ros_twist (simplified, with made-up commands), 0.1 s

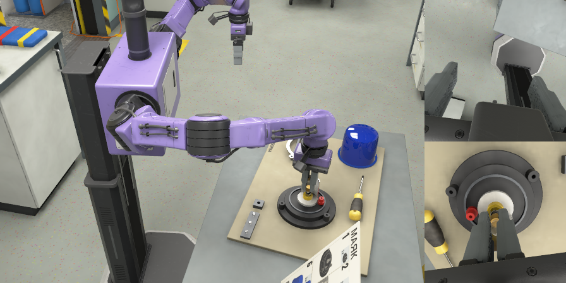R 545 -212 961, 0 0 -100, -95 30 0, 11. L 323 274 1114, 0 0 -100, 0 -100 0, 94. Base. Camera 388 -1187 1864, -9 79 -61, 100 9 -3

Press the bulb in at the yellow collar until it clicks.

right_twist: {linear: {x: 0.000, y: -0.001, z: -0.017}, angular: {x: 0.00, y: 0.00, z: 0.00}}
right_gripper: {position: 0.009}
left_twist: {linear: {x: 0.000, y: 0.000, z: 0.000}, angular: {x: 0.00, y: 0.00, z: 0.00}}
left_gripper: {position: 0.094}
cmd_vel: {linear: {x: 0.000, y: 0.000}, angular: {z: 0.00}}
